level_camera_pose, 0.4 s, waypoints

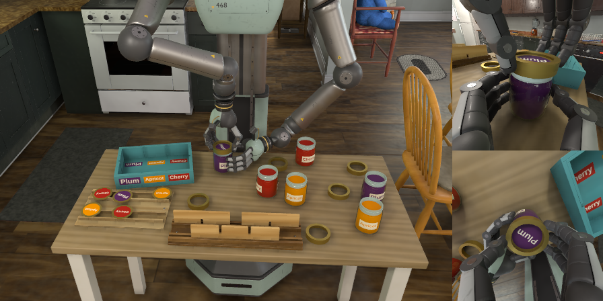R -23 799 1253, -4 100 0, -93 -3 37, 64, tips 0 -41 144, 23 34 147, 0 41 147, -23 32 146. L -13 857 1252, -89 8 -45, -45 -1 89, 65, tips 0 46 145, 23 -37 147, 0 -37 146, -23 -37 147. Base. Camera 1703, -1 55 84, 100 2 0
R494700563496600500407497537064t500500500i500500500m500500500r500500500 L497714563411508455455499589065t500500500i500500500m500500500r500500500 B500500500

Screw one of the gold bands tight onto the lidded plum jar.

R495701563498600502468497595049t500537489i500479496m500474495r500482496 L496714563411508455454499589050t500461490i500522496m500522495r500522495
